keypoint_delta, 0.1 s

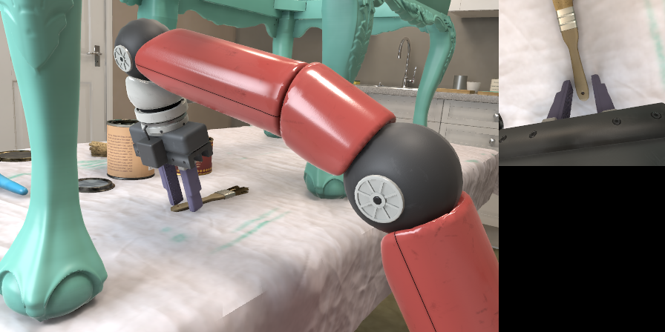R -84 193 639, 21 94 27, 80 0 -60, 30. Camera 209, 1 21 98, 100 -6 0

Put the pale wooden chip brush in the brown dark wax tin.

R500501500507499496495499505
